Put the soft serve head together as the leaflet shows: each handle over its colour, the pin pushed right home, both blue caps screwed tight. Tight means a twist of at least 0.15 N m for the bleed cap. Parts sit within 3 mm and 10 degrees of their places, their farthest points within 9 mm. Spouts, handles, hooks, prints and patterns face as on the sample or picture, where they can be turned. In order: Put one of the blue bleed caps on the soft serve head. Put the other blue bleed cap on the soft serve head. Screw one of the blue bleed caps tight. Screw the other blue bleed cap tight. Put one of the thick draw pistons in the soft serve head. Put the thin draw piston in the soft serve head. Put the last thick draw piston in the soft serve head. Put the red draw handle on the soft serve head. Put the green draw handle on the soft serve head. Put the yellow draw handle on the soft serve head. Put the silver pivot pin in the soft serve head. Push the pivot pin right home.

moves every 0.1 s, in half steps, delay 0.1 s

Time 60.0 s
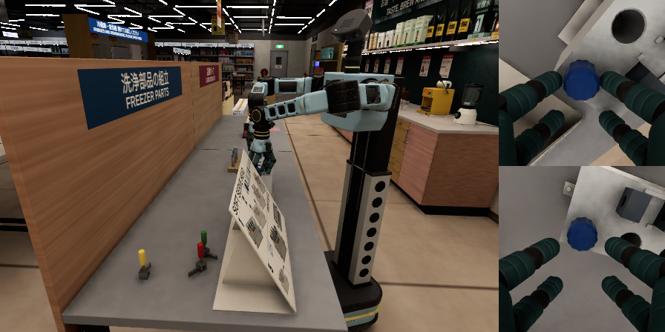C521 R508596560500600499527499404034t518475631i519526631m481525631r481475631e524531635 L512602509500600500581500559026t519520631i519478631m481478631r481522631e570526463

L502500501499504502500t500495500i500499500m500505500r500495500
Lt499500500i500499500m500505500r500495500
L502500501500504500500t500501500m500505500r500495500
L500500500500504500500m500505500r500495500
L500500500500504500500m500505500r500495500
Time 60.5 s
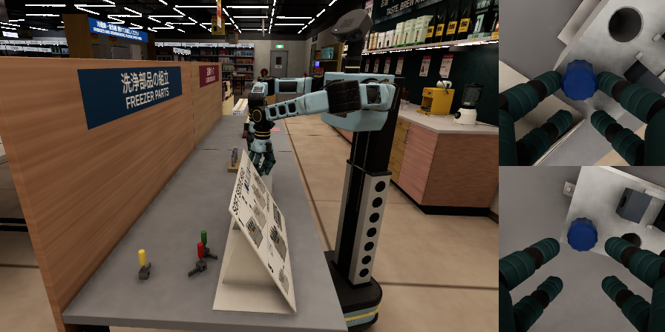C521 R508596560500600499527499404034t518475631i519526631m481525631r481475631e524531635 L512602509500600500582500557025t518518631i519478631m481485631r481515631e570526463

L502500501500504500500m500505500r500495500
L502498501500506500500m500505500r500495500
L502498501500508500500m500505500r500495500
L500500500500510500500m500505500r500495500
L501500498500514500500t500492498i500510497m500509496r500492496
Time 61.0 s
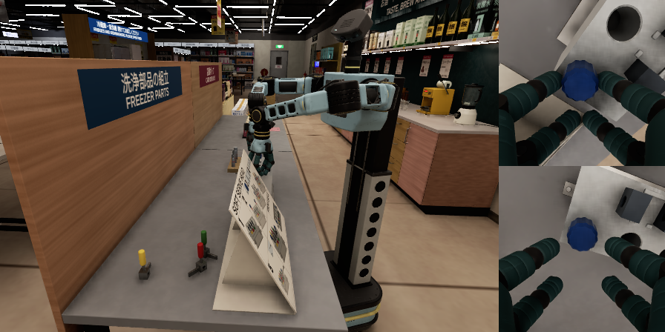C521 R508596560500600499527499404034t518475631i519526631m481525631r481475631e524531635 L512602509500600500584500554025t519519632i519478631m481492631r481508631e570526463

L499500497500522500500t500481492i500528488m500524484r500476485
L499498497499528502500t500472484i500540476m500536470r500464471
L496498499499530502500t500471483i500543472m500537467r500463468
L496496499499532502500t499471483m500537468r500463468
L496496499500532500500t499472484
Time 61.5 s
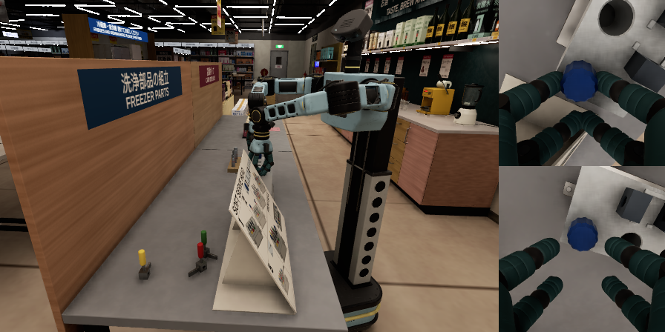C521 R508596560500600499527499404034t518475631i519526631m481525631r481475631e524531635 L512603509500600500592500540019t519516630i519480631m481496630r481505630e570526463

L494496498500534500500
L494496498500534500500
L496496499500534500500
L496496501500532500500
L496496501500532500500
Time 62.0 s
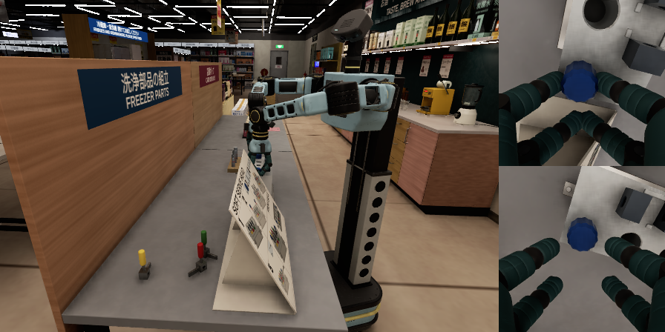C521 R508596560500600499527499404034t518475631i519526631m481525631r481475631e524531635 L511603508500600500599500517019t519516630i519480631m481496630r481505630e570527463

L496496501500534500500
L494496500500534500500
L493496502500534500500
L495496502500534500500
L495496502499534502500
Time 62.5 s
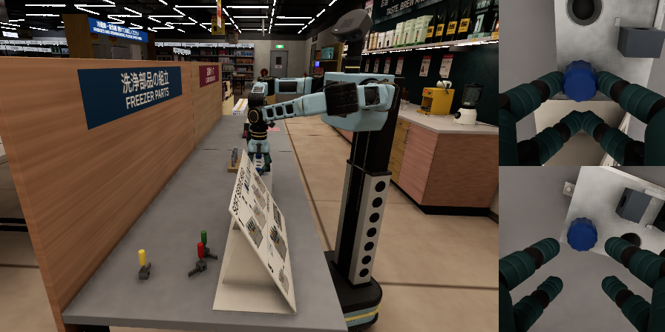C521 R508596560500600499527499404034t518475631i519526631m481525631r481475631e524531635 L509603508500600500600500494019t519516630i519481630m481496630r481505630e569527464

L495498502499534502500
L496496501500528500500
L496496499502520501500
L496496499502514501500
L497496497500512500500e496496505
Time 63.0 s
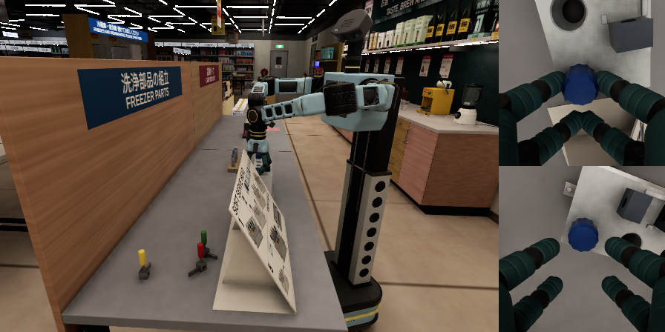C521 R508596561500600499527499404034t518475631i519526631m481525631r481475631e524531635 L509603509500600500596500473018t520516630i519481630m481496630r481505630e568528465

L497496497500512500500
L497496497500514500500
L494496498500520500500
L494498498500524500500
L503500499500496500500
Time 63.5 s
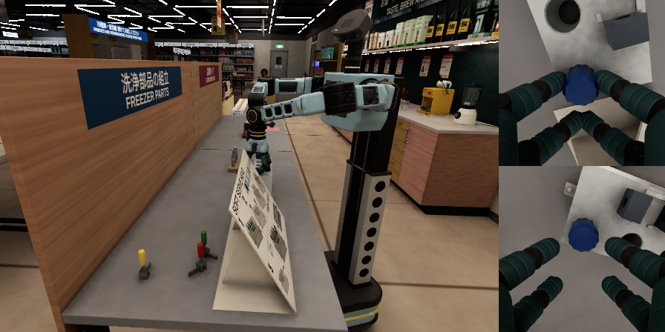C521 R508596561500600499527499404034t518475631i519526631m481525631r481475631e524531635 L508603509500600500593500464018t520516630i519482630m481496630r481505630e568527465

hold
hold
hold
hold
L501498496500496500500t499482492i501528486m500525483r500475483
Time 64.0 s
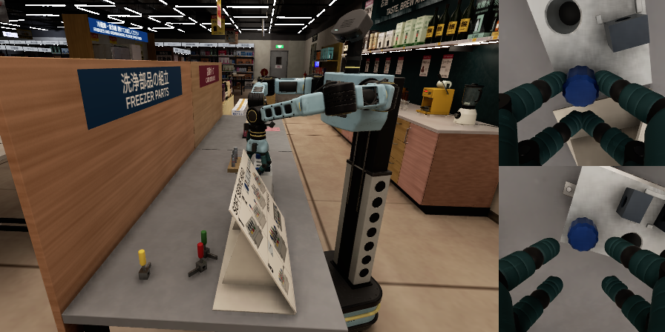C521 R508596560500600499527499404034t518475631i519526631m481525631r481475631e524531635 L508603509500600500594500466018t520516630i519482630m481496630r481505630e568527465

L501496496500494500500t500497499i500505499m500505498r500495498
L501496496500494500500t500502500i500498500m500498500r500502500
L501494496t500503500i500496500m500497500r500504500
L501486498t500507500i500492500m500489500r500511500
L503478499t499510500i500490500m500483500r500516500
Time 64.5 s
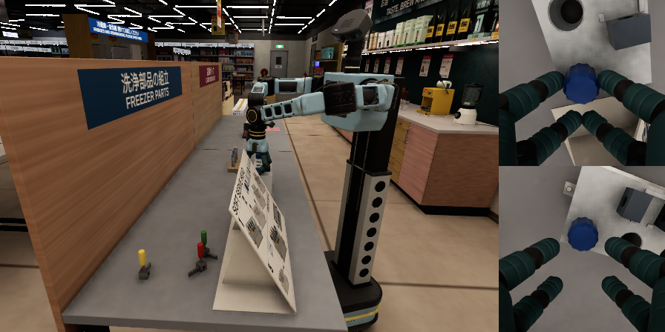C521 R508596560500600499527499404034t518475631i519526631m481525631r481475631e524531635 L508602509500600500595500469025t520520631i519478631m481492630r481508630e568527465

L504470501i500495500
L504468501t499501500i500501500r500510500
L502476501m500495500
hold
L502496501
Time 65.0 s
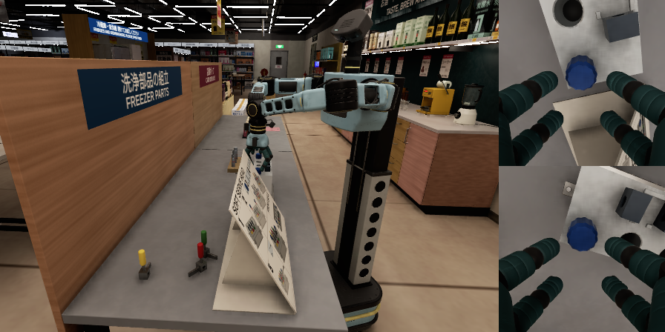C521 R508596560500600499527499404034t518475631i519526631m481525631r481475631e524531635 L508597509500600500595500469036t519526631i519474631m481476631r481524631e569525464

hold
hold
hold
L504498501
hold
L503498503
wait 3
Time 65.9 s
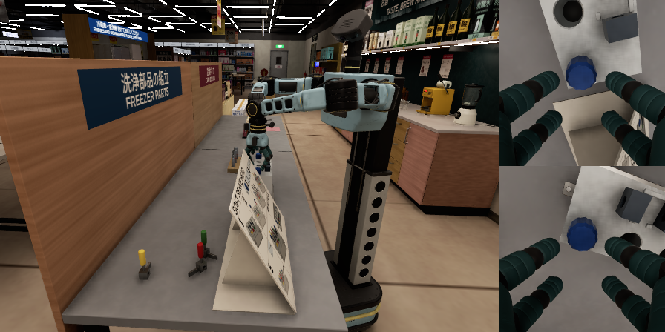C521 R508596560500600499527499404034t518475631i519526631m481525631r481475631e524531635 L508597509500600500595500469035t519526631i519475631m481475631r481525631e569525465

hold
R496494524499490502500t500497500i500502500m500502500r500497500 L519480488500496500500
R488488551498478506500 L540462472500492500500
R478488592496460511500t500498500r500498500 L571438449500488500500
R468492625493442514500 L598424433500484500500
R462496648490430516500 L616414420500480500500
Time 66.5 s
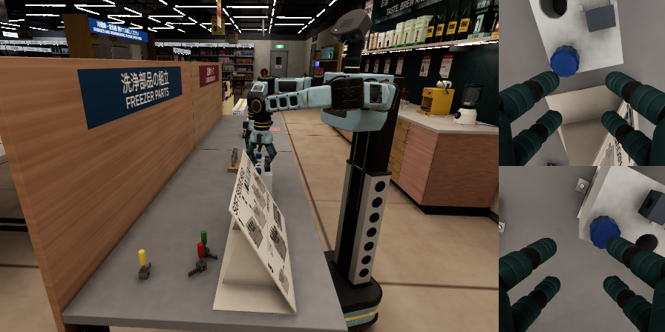C521 R505595567497600498537499407038t518473631i519527631m481527631r481473631e526530642 L513592505500600500596500473035t519526631i519475631m481475631r481525631e574522460

R459500657490424517500 L622412414500478500500
R457506661488424517500 L623412412501478498500
R457510661486422516500 L620416413499480497500
R455516660485422514500 L605426425499482497500
R455520660483422511500 L587442440499486497500
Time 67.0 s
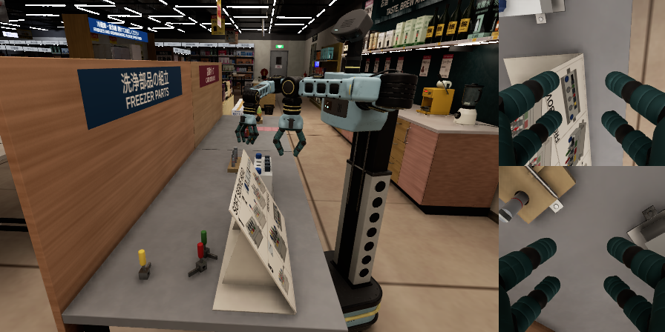C521 R496595599490598485579499439038t518473631i519527631m481527631r481473631e542531672 L538574488499600501599501487035t519526631i519475631m481475631r481525631e602519444

R454526660481422510500 L556464463
R454530660480422508500 L528482480
R452534657479422505500
R455538650480426503500e483510488
R465544617484440503500e468512476
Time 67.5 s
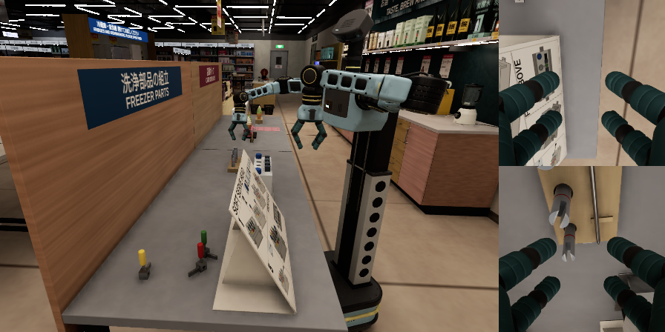C521 R486601632498594467600498490038t518473631i519527631m481527631r481473631e555533682 L549566480499600500600501493035t519526631i519475631m481475631r481525631e615521441

R478546579489456502500
R492536542
hold
hold
hold
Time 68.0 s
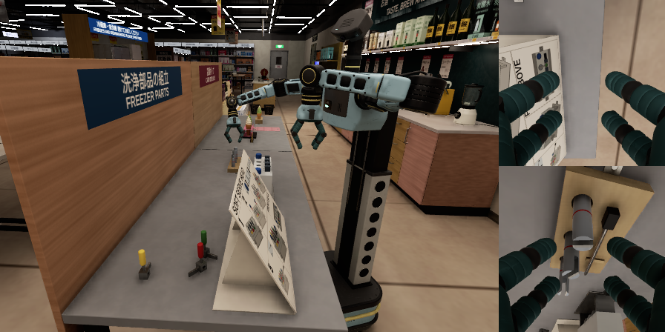C521 R481609649509591459598499520038t518473631i519527631m481527631r481473631e550536678 L549566480500600500600500493035t519526631i519475631m481475631r481525631e615521441

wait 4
L501500498
hold
hold
L503498499
hold
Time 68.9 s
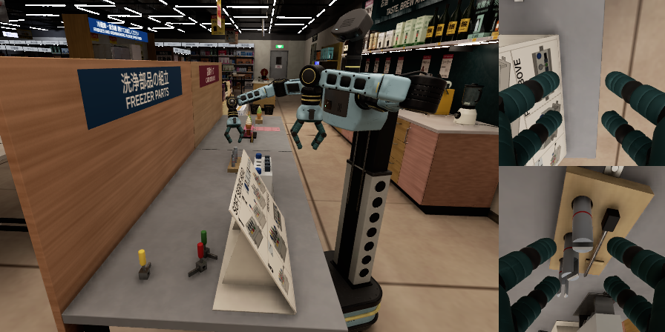C521 R481609648509591460598500520038t518473631i519527631m481527631r481473631e550536678 L549566480500600500600500493035t519526631i519475631m481475631r481525631e615521441

hold
R503508491t500502500i500496499m500496499r500504499
R507520481t500506499i500489498m500489498r500511498
R508530473t500503500i500495499m500495499r500505499
R511534470499498502500t500500501i500501500m500502500r500498500
R510530472t500498501m500505501r500495501
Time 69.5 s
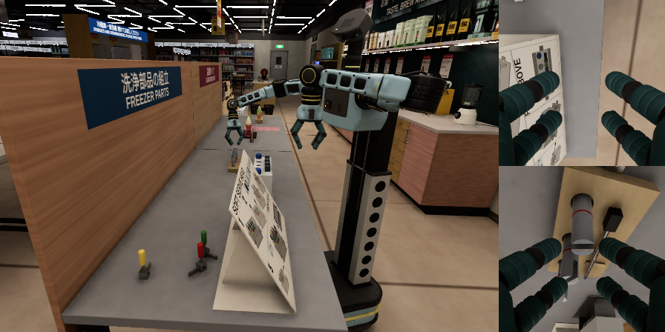C521 R482612645509591460598500520028t518477631i519521630m481520630r481479630e549536677 L549566479500600500600500493035t519526631i519475631m481475631r481525631e615521441

R509526476i500504501
R505514485
hold
hold
hold
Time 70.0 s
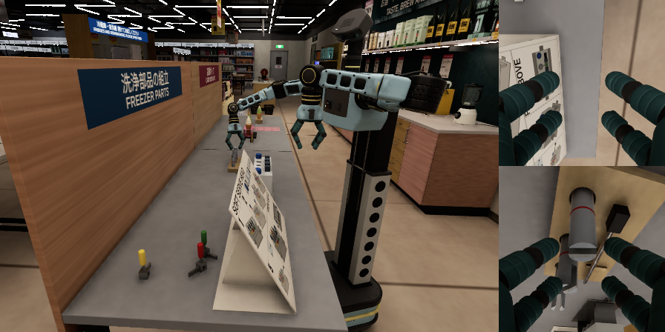C521 R483616642508591460598500521034t518475631i519525631m481525631r481475631e549538677 L549566479500600500600500493035t519526631i519475631m481475631r481525631e615521441

R504500499t500506500i500495500m500495500r500505500
R504502499500502500500
Rt500506500i500495500m500495500r500505500
Rt500506500i500495500m500495500r500505500
Rt500506500i500495500m500495500r500505500
Rt500506500i500495500m500495500r500505500
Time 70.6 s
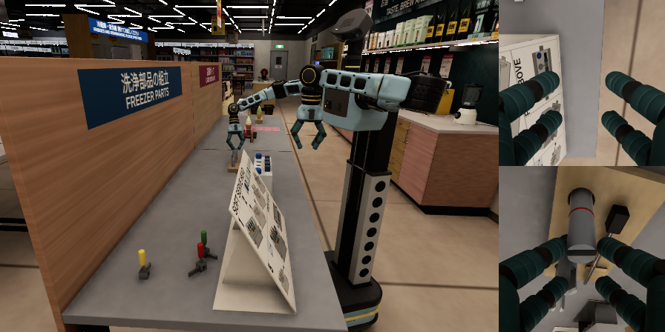C521 R483617642508591460598500520019t518483632i519519631m481519631r481481631e549538677 L549566479500600500600500493035t519526631i519475631m481475631r481525631e615521441

Rt500501499i500499500m500495500r500505500
Rm500495500r500505500
Rt500500499i500500499m500495500r500505500
Rm500495500r500505500
Rm500495500r500505500
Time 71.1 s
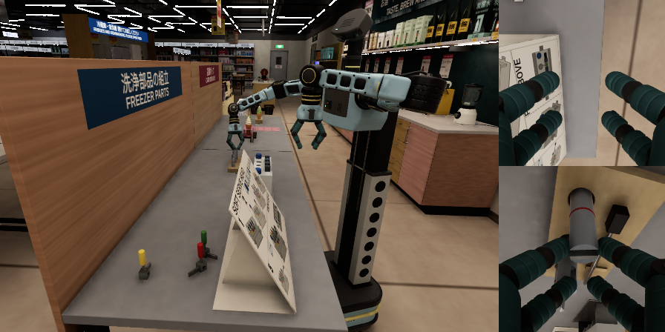C521 R483617642508591460598500520018t518484631i519519631m481511631r481488631e549538677 L549566479500600500600500493035t519526631i519475631m481475631r481525631e615521441

Rm500495500r500505500
Rm500495500r500505500
Rt500506498i500491497m500492496r500508496
Rt500517492i500474488m500477485r500524485
Rt500526485i500461476m500465471r500535471
Rt500528483i500459472m500463468r500537468
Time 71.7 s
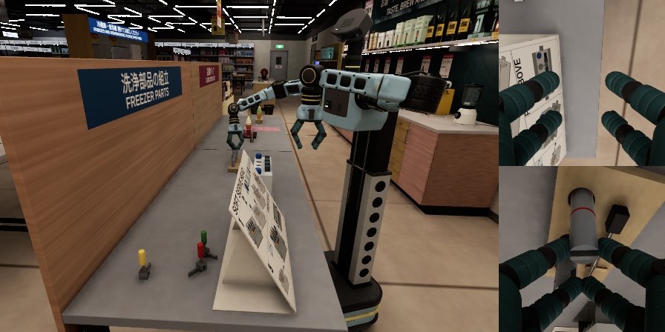C521 R483617642508591460598500520014t518487630i519517630m481505630r481495630e549538677 L549566479500600500600500493035t519526631i519475631m481475631r481525631e615521441

Rt500526484
Rt500526485m500464469
hold
R503484499
R503460499
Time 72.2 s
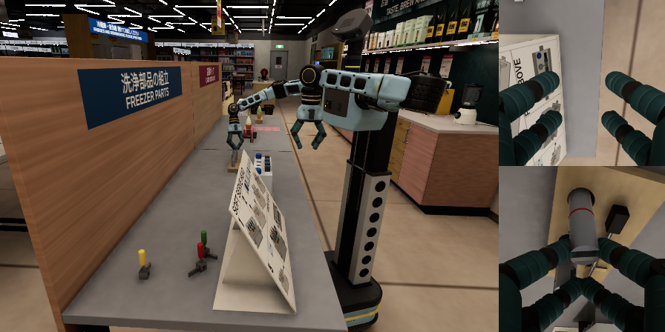C521 R483617642508591460598500520011t518488629i519516630m481505630r481495630e549538677 L549566479500600500600500493035t519526631i519475631m481475631r481525631e615521441

R501422496500502500500
R503386491501504498500
R510364472501506498500
R518360449501508498500
R526370422499510497500
